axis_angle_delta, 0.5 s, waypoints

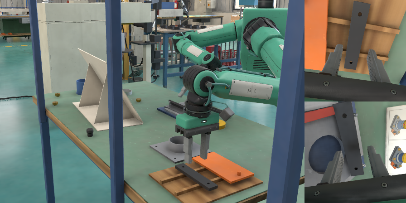R 373 220 848, 50 53 -69, 48 49 73, 42. L 238 828 861, 1 0 -100, 70 72 1, 42. Base. Camera 139 1688 1262, 24 -93 -28, -97 -25 1

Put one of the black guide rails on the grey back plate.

right position: 1.1 1.4 -2.5; rotation: -0.76 0.64 -0.08 0.6
left position: 0.0 0.0 0.0
base: 0.0 0.0 0.0
